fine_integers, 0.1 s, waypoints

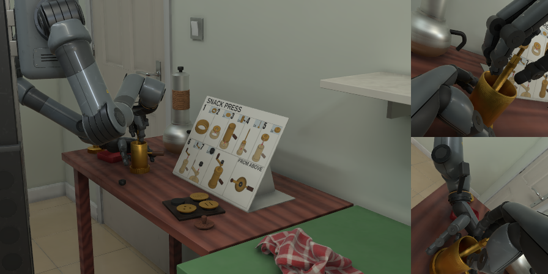R 320 91 130, 5 16 -99, -21 97 15, 33, tips 17 22 123, 26 72 124, 6 72 125, -13 40 64. L 321 97 42, 30 -83 -47, -94 -34 0, 90, tips 17 6 124, 28 -100 125, 6 -100 125, -13 -41 66. Base. Camera -4 -1684 616, 29 92 -27, 95 -30 0
31994,9091,12974,-3148,30483,2398,3341,1695,2226,12345,2580,7184,12424,560,7250,12453,-1315,4011,6397,32110,9694,4174,18683,-13100,11184,9014,1662,641,12384,2848,-10031,12501,560,-10014,12456,-1314,-4055,6648,0,0,0

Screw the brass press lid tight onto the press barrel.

32001,9098,13131,-3148,30485,2400,3482,1698,2063,12344,2544,7244,12421,560,7254,12469,-1321,4040,6631,32136,9713,4195,18603,-13072,11314,9011,1672,645,12401,2886,-10008,12507,560,-9994,12457,-1333,-4053,6659,3,-1,-2
